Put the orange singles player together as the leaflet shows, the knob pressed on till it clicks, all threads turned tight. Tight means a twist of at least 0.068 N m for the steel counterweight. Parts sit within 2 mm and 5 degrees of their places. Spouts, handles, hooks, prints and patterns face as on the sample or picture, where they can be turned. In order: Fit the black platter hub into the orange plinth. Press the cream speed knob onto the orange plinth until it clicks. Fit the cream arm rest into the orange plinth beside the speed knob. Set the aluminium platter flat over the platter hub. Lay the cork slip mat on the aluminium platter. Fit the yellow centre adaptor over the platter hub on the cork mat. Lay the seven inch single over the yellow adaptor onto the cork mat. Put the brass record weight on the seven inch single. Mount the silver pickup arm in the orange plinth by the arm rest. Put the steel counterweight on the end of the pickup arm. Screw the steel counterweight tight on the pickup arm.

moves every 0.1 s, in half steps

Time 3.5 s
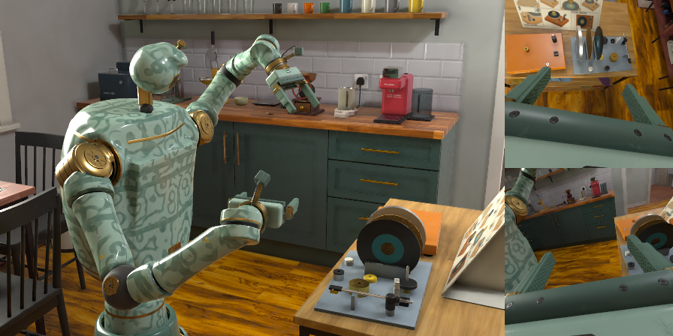C516 R507604557529507595596503471110e430637516 L536571658552574457436500423110e477555743

hold
B500500502
B500501508
B500503516
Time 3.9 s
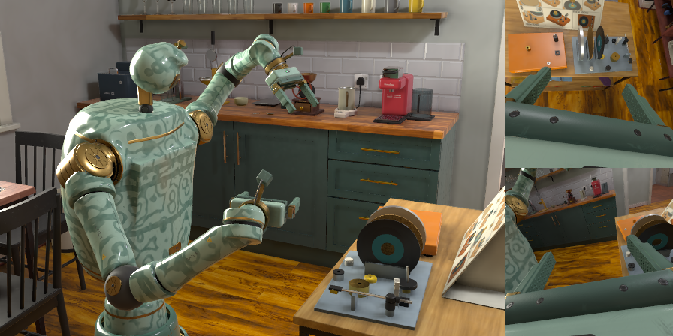C516 R508604559527507596596503472110e431637516 L536571660553574458438500422110e476555744

R500498503 L500500503 B500504525
L500500503 B500505533
B501505540
B501506547
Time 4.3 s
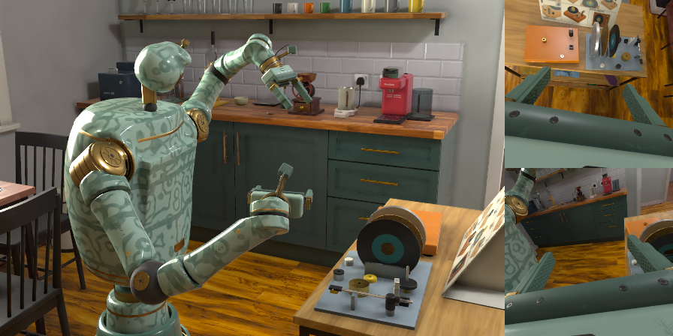C516 R517604572517507598598503483110e443637521 L533571676557574464447500415110e466555752

B500508553
R498500501 B500509560
B500510565
B500510568
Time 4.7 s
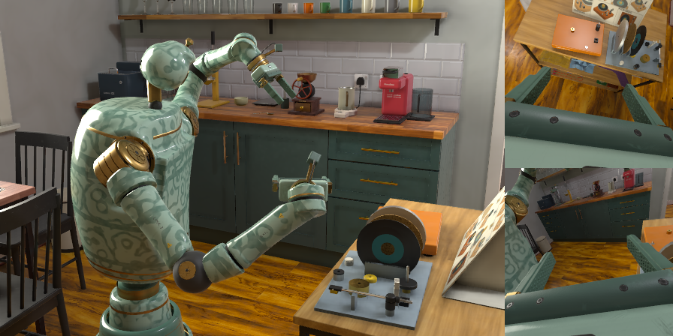C516 R527604598498507600600503502110e464637533 L524571703563574475463500407110e445555764

B500511574
B500511578
B500511579
B500511579
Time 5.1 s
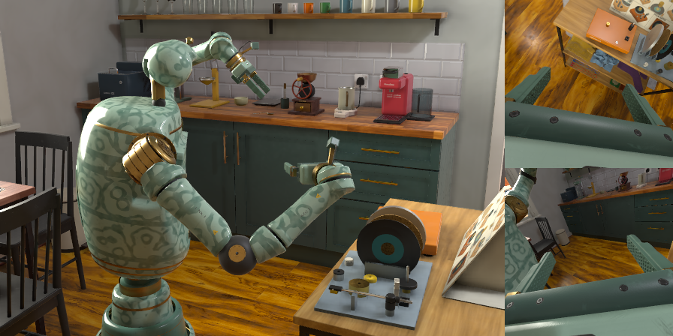C516 R534604632474507596597503525110e487637554 L506571733567574491486500401110e415555774

B500512581
B500512582
B500512581
B501512579
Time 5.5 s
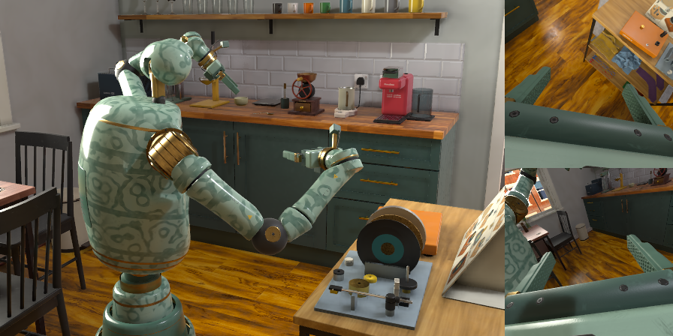C516 R532604668451507587587503549110e506637581 L480571760567574508511500401110e382555777

B501511576
B500510572
B500510569
B500509563
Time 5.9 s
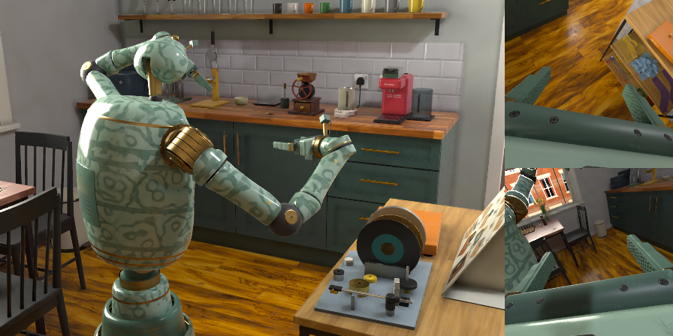C516 R523604699434507574575503566110e517637609 L452571777564574522533500405110e352555772

B500508558
B500508553
B500507546
B500506538
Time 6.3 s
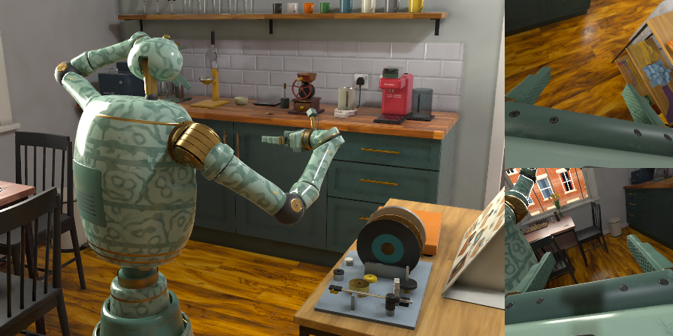C516 R513604719423507563564503577110e521637630 L430571785560574532547500412110e331555764

B501504530
B501503522
B500502515
B500501507
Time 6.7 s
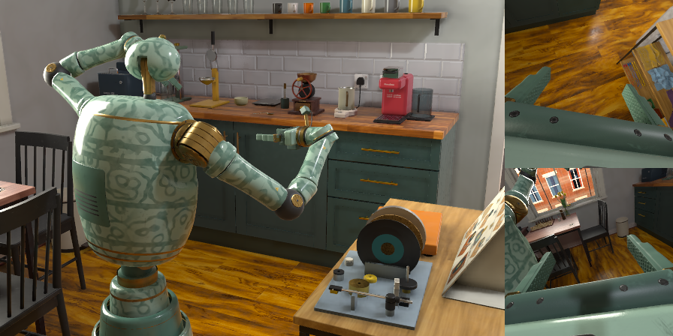C516 R508604727419507558559503581110e522637640 L422571787558574535552500415110e323555759

hold
hold
hold
hold
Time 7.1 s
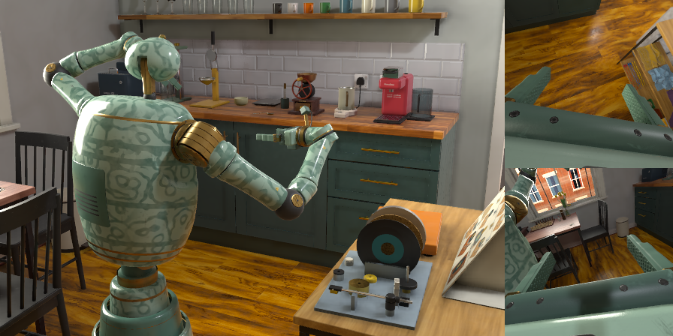C516 R508604726419507559559503581110e522637640 L422571787557574535552500415110e322555759

hold
hold
R502494499503502500500
R503486497504502499500e509492489
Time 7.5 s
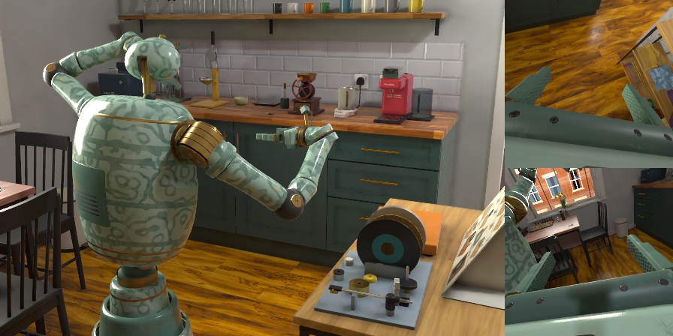C516 R508603726420506559559502580110e521637640 L422571787557574535552500415110e322555759

R505480496507504496500e516484481
R507474496510506497500e519480476
R509466495513506500500e521476472
R513460494514508501500e524470466
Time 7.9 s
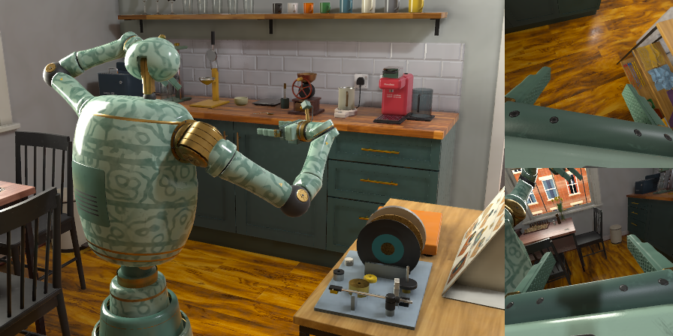C516 R510597726422503563563495578110e526633635 L422571787558574535552500415110e322555759

R515454493514512501500e526466460
R518448490515514503500e525462452
R523444491516518507500e524456448
R531442490515522511500e523450441
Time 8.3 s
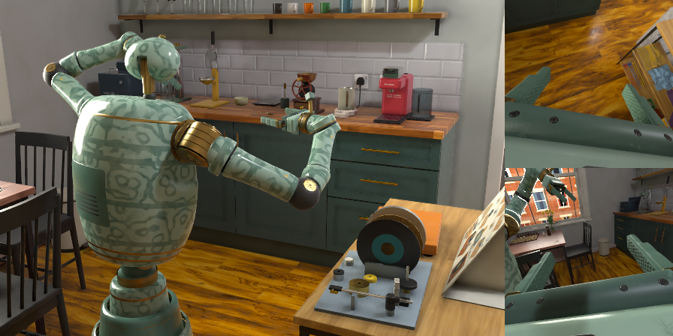C516 R515586724431493572572489568110e531624625 L422571787558574535552500415110e322555759

R539444488512526514500e518446435
R552444487509532516500e513442432
R565446484507538520500e507440425
R581456481504544526500e501438421
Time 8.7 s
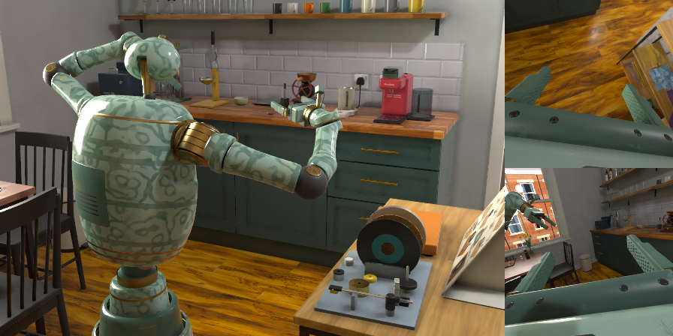C516 R528574721453481586588497547110e534611610 L422571787558574535552500415110e322555759

R600468473501552528500e491436418
R617480461496560529500e481436416
R629498445490566532500e473438416
R641520425486570536500e464442418
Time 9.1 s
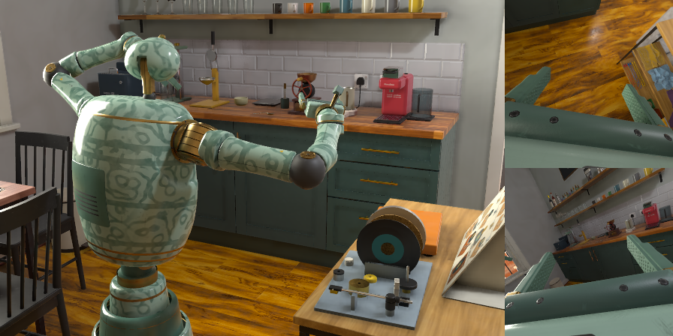C516 R554572711502481598598520502110e531597592 L422571787558574535552500415110e322555759

R647540398481576537500e454444418
R641560370477578541500
R625572344476580539500e439452426
R601568335473578533500e440466436
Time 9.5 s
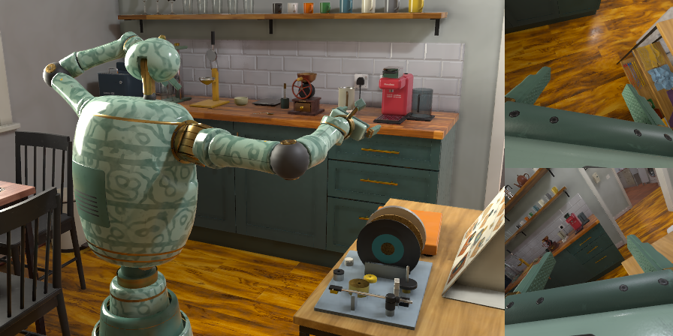C516 R584586681559506581572540444110e519585574 L422571787558574535552500415110e323555759

R573554333475574526500e442474447
R549550329475568524500e443478454
R530554325474566525500e441488456
R508554330475560526500e443490464
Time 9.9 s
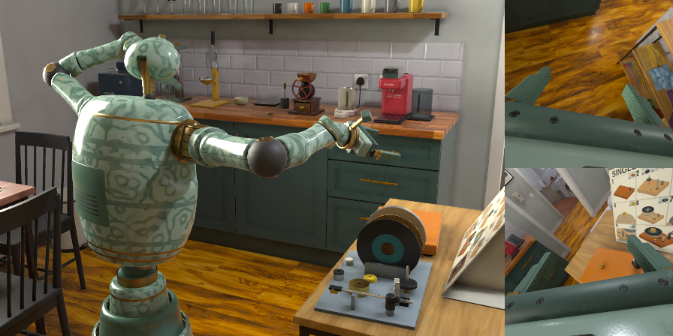C516 R593597643587531539527536411110e505581563 L422571787558574535552500415110e322555759

R489552339476556528500e446496467
R471552346476552528500e448504470
R457548363478544527500e450502475
R450546377481538527500e455504481
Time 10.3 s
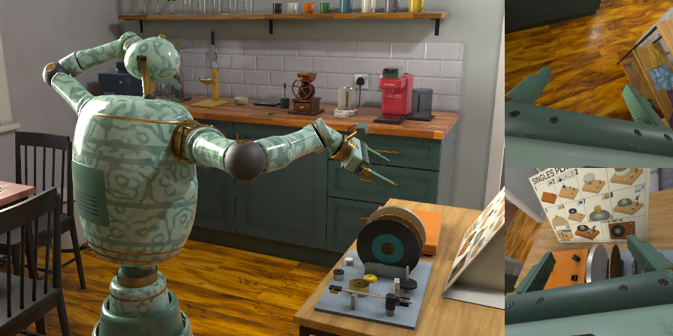C516 R586609610585552500487521403110e493581556 L422571787558574535552500415110e322555759

R446542393482534526500e456504482
R446536409485530523500e461504486
R451530426487524522500e470506489
R456522443489518518500e479510494
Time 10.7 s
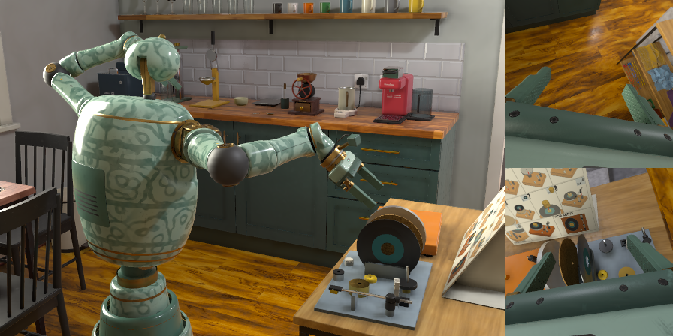C516 R575617591573565477465506407110e483582553 L422571787558574535552500415110e322555759

R465518459490514513500e481504493
R475512471495510510500e486500496
R484508482498506507500e494504500
R494502492
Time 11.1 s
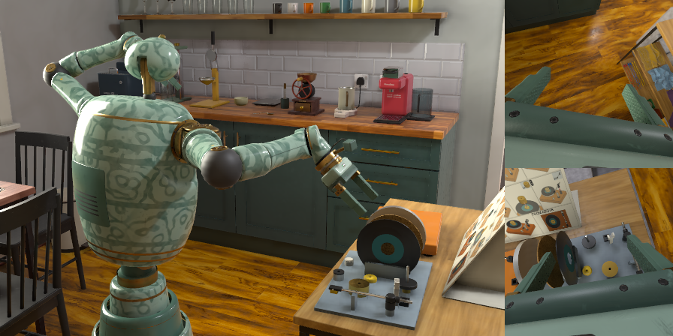C516 R570619585567568470459501409110e480583551 L422571787558574535552500415110e322555759

R497500497498500501500
R500498500
hold
hold
hold
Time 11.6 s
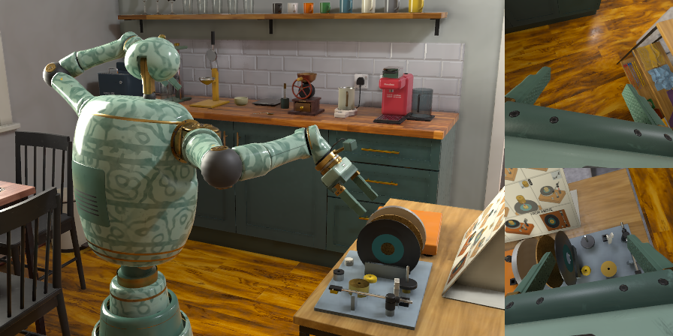C516 R570619585567568470459500409110e480583551 L422571787557574535552500415110e322555759

R506510498500500500460
R512522495500500500460
R523540491500500500460
R534556487500498497489
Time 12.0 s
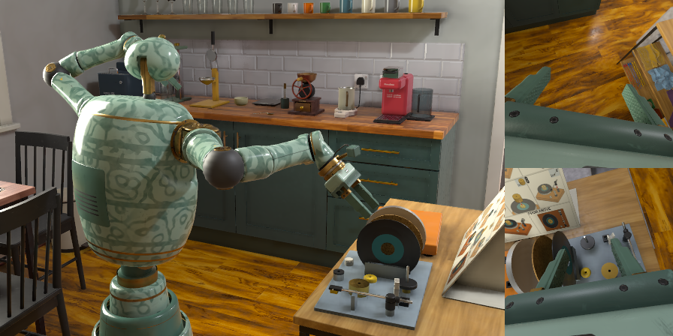C516 R572624584566568470459500409065e481584552 L422571787558574535552500415110e322555759

R541572483499496496500e520520504
R546584480499494496500e525526508
R545588482499490496500e525520508
R540588485498488494500e526516509
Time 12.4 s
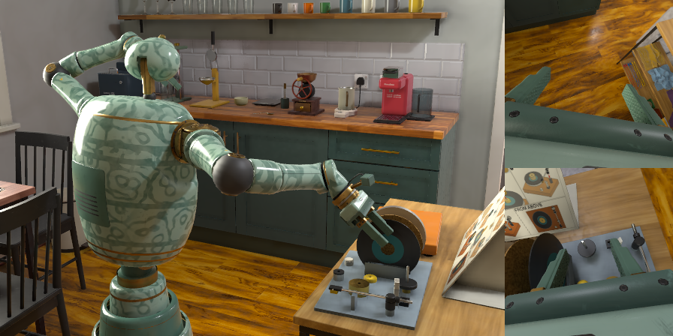C516 R582642580570566472463500407063e486588553 L422571787558574535552500415110e322555759

R530582493498490494500e526518509
R521568497499492496500
R517548501
R511532504500498497500
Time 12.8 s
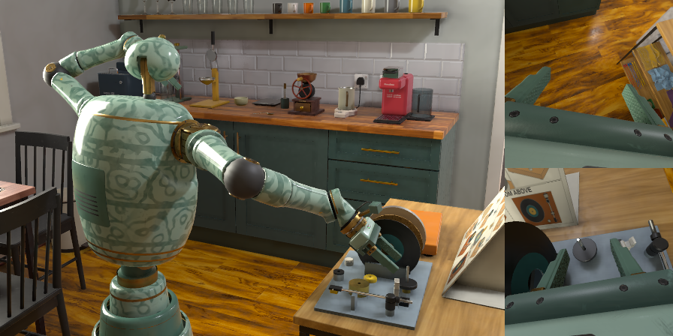C516 R588657579573564476469500405063e493591556 L422571787558574535552500415110e322555759

hold
R500502500
hold
hold
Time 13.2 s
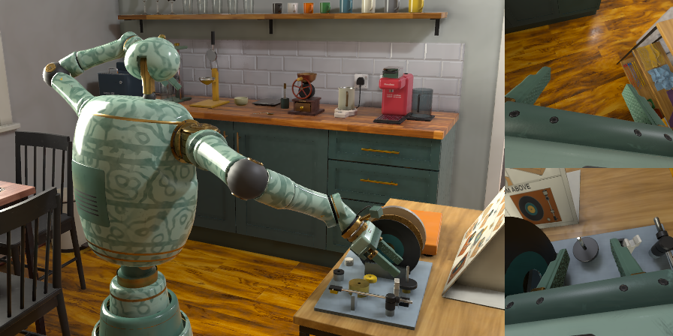C516 R589659579574563476469500405063e494591556 L422571787558574535552500415110e322555759

R506506500
R511512501
R523522502
R531530500498500501500
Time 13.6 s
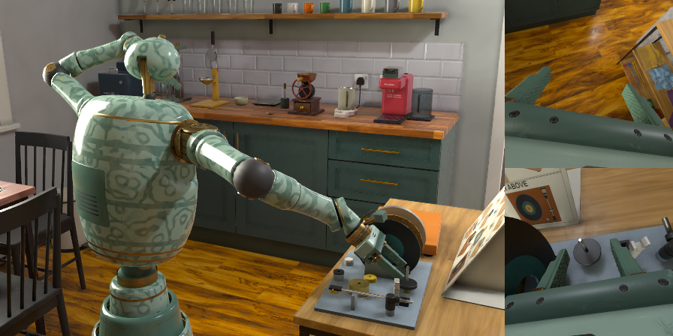C516 R592663579574563476469500405063e497592558 L422571787558574535552500415110e322555759

R531534500
R524532501
R516526500
R509522498
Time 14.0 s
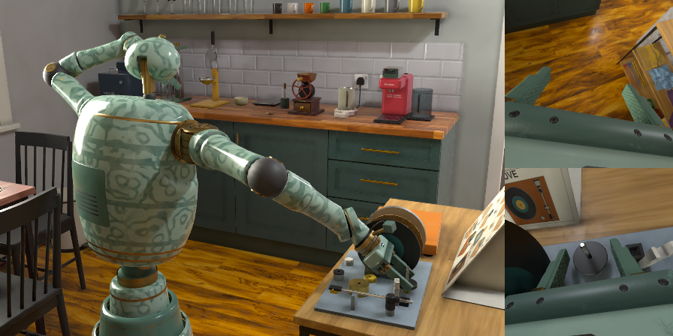C516 R597670579574563476469499405063e505592562 L422571787558574535552500415110e322555759

R503518497
R500512500
hold
R500500500
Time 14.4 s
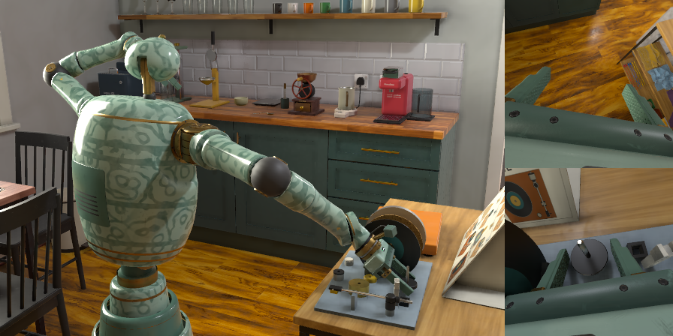C516 R598672579574563476469499405063e507593564 L422571787558574535552500415110e322555759

R500498500500500500460
R500500500500500500460
R499500498500500500460
R499500498500500500490
R500500500500500500490
R500500500500500500490
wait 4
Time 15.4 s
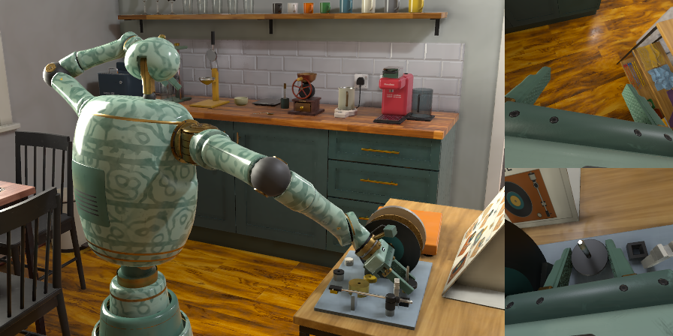C516 R598672579574563476469499405050e507593564 L422571787558574535552500415110e322555759

R500494500
R500486500
R499476498
R496466498
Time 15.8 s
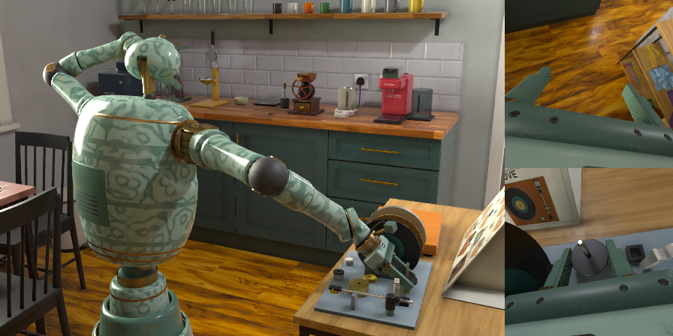C516 R597668579574563476469499405050e505592563 L422571787557574535552500415110e322555759

R492450499500498500500
R486436499
R473424499500496500500
R464416501500494500500e440482470
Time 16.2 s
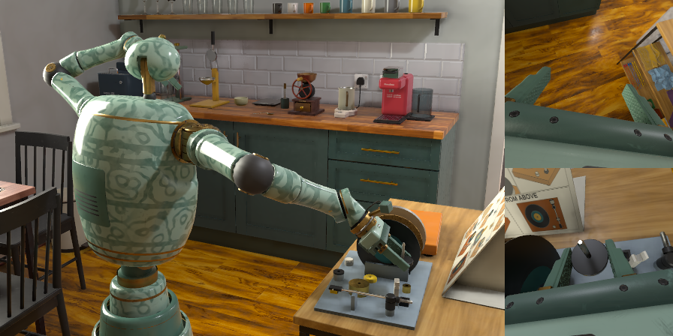C516 R593654579574564477471499404050e497589558 L422571787557574535552500415110e322555759

R460410508499494498500e441484474
R457406521500492500500e441482477
R459410535500488500500e452480483
R463416550500486500500e468480490
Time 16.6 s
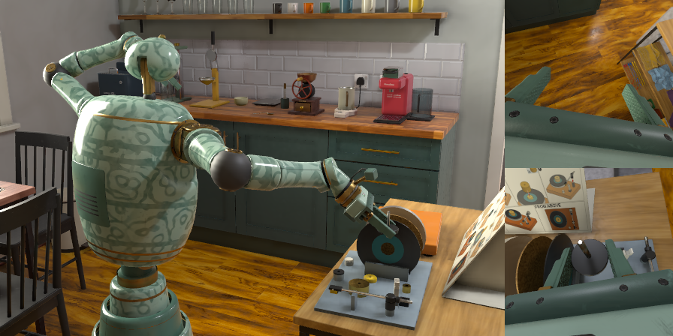C516 R584634585575563483479499402050e485585553 L422571787557574536552500415110e322555759

R472428566500484500500e490484498
R482442581500482500500e511490504
R492458596500480500500e532496510
R502476604502478499500e550502518
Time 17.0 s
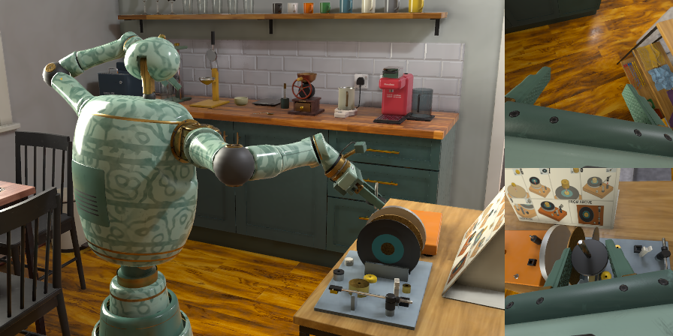C516 R580622604577563493493499400050e486582553 L422571787557574535552500415110e322555759

R511490609502478499500e563506525
R520500609500478500500e573508533
R527510606500478500500e575512539
R531518602502478499500e573514546
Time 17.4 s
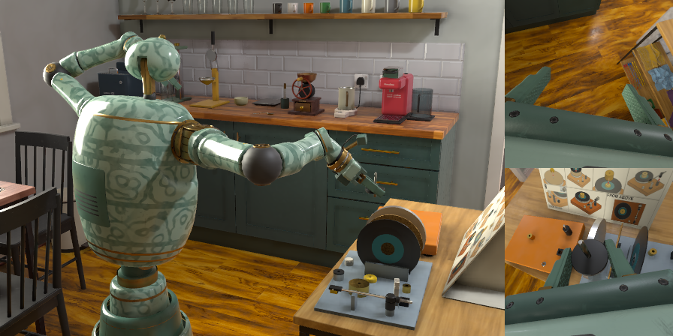C516 R585623627577563506509499400050e502584561 L422571787557574535552500415110e322555759

R536526598502478499500
R542534596500478500500
R550538589500480500500
R552546582502482499500
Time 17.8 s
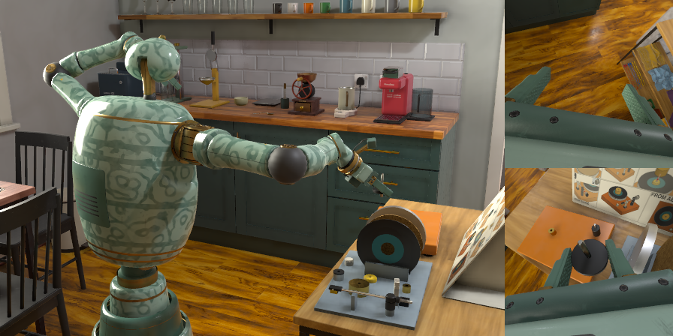C516 R595632648575564518525499403050e517588572 L422571787557574535552500415110e323555759

R555552574502482499500
R559558566502484499500
R561564556500488500500e543520563
R563566549499492498500
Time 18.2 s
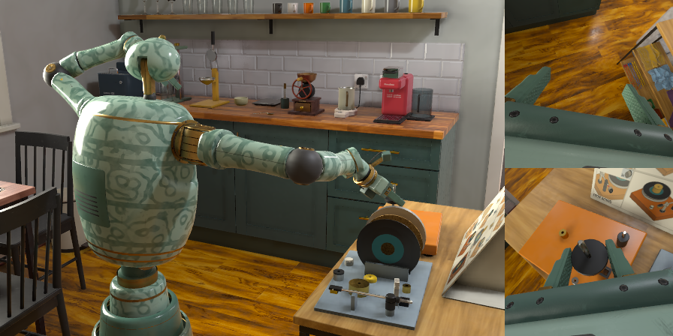C516 R608645663572564526535499406050e528593586 L422571787557574535552500415110e322555759

R558560537500494497500
R549556527502496499500
R534538516
R522522507499498498500
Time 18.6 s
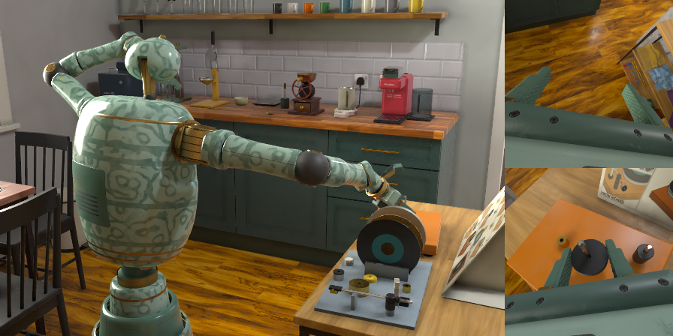C516 R617656669572563529537499407050e534598598 L422571787557574535552500415110e322555759

R508510501
R503502497
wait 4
R499498498
hold
hold
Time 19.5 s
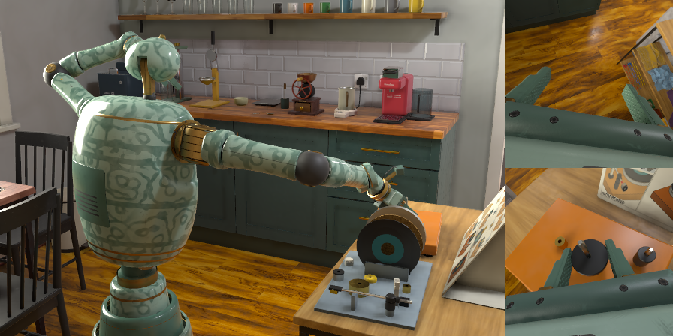C516 R618657669572563529538499407050e534598599 L422571787557574535552500415110e322555759

R504498507
R508498519
R514500535
R519502547
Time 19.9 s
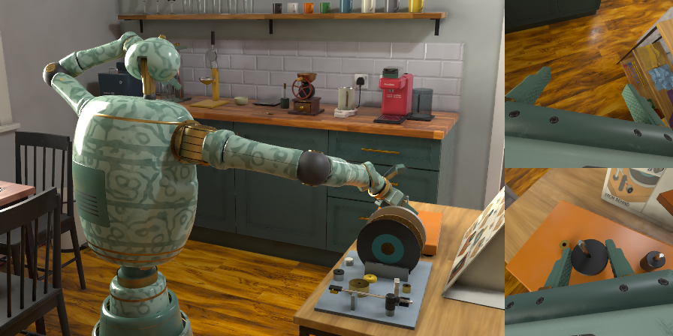C516 R619657673572563529538499407050e535599604 L422571787557574535552500415110e322555759

R523502554
R523502554501502502500
R519504547
R514504535
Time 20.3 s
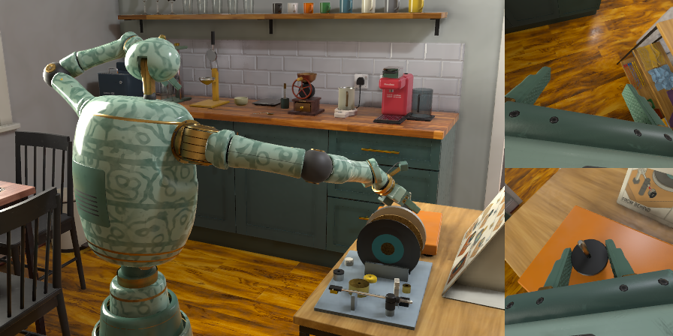C516 R624658685571564528537500407050e538602617 L422571787557574535552500415110e323555759

R508504519
R502504506
hold
hold
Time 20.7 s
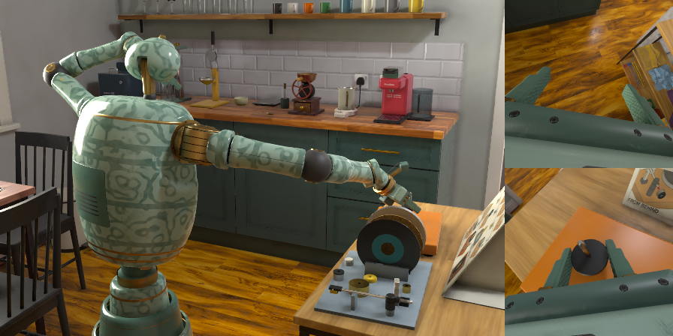C516 R625659687572564529537500407050e538603620 L422571787557574535552500415110e323555759

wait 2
R497500500
R497502500
R500506500
R500508500
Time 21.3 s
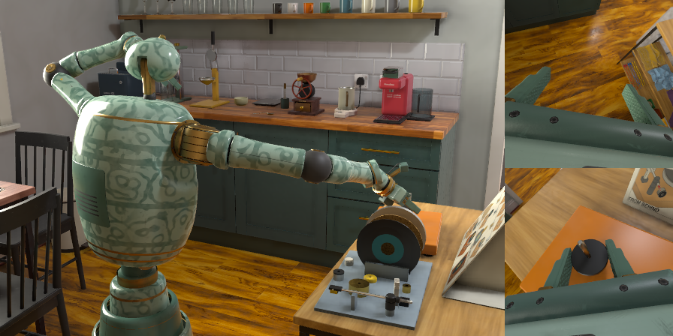C516 R625660687572564529537500407050e538603620 L422571787557574535552500415110e322555759

R499510498
R499510498
R499512498
R500512500
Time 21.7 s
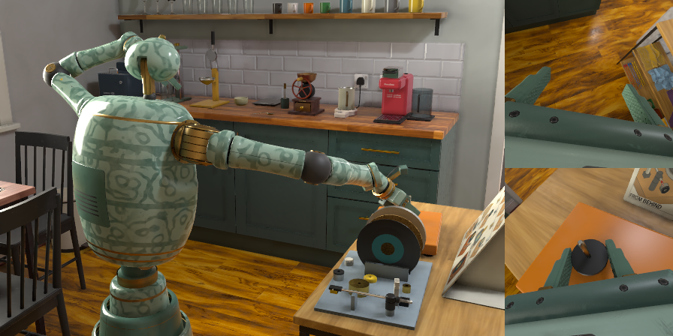C516 R625662687572564529537500407050e538604621 L422571787557574535552500415110e322555759

R500510500
R499508498
R499508498
R502506499
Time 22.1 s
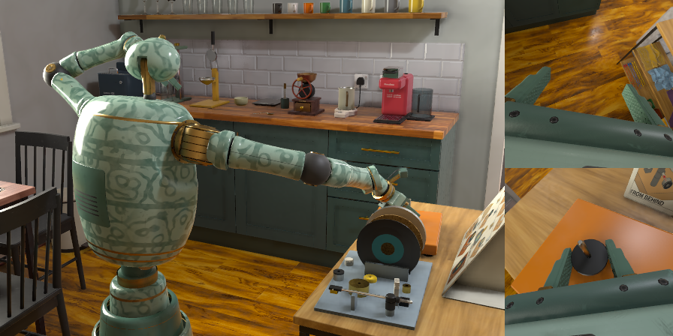C516 R625664687572564529537500407050e538605622 L422571787558574535552500415110e322555759

hold
hold
R500500500
hold
